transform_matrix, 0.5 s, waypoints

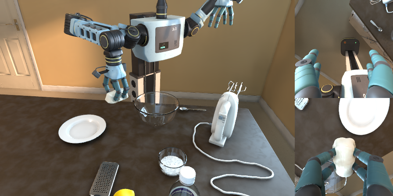R 324 -481 159, 0 -1 -100, -99 -10 0, 23, tips 19 -18 131, 19 22 131, -19 21 131, -19 -20 131. L 348 145 378, 0 0 -100, 0 -100 0, 112, tips 19 66 131, 19 -66 131, -19 -66 131, -19 66 131. Camera 960 -817 541, -69 54 -49, 62 79 0
right matrix: 0.101 -0.995 -0.001 0.324 -0.995 -0.101 -0.006 -0.481 0.006 0.002 -1.000 0.159; gripper: 0.023; thumb: 0.019 -0.018 0.131; index: 0.019 0.022 0.131; middle: -0.019 0.021 0.131; ring: -0.019 -0.020 0.131
left matrix: 1.000 0.001 -0.001 0.348 0.001 -1.000 0.002 0.145 -0.001 -0.002 -1.000 0.378; gripper: 0.112; thumb: 0.019 0.066 0.131; index: 0.019 -0.066 0.131; middle: -0.019 -0.066 0.131; ring: -0.019 0.066 0.131

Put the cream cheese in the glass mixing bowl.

right matrix: 0.419 -0.908 0.000 0.375 -0.908 -0.419 0.006 -0.369 -0.006 -0.002 -1.000 0.144; gripper: 0.019; thumb: 0.019 -0.017 0.131; index: 0.019 0.019 0.130; middle: -0.019 0.018 0.130; ring: -0.019 -0.018 0.131
left matrix: 1.000 0.001 -0.002 0.349 0.001 -1.000 0.002 0.145 -0.002 -0.002 -1.000 0.378
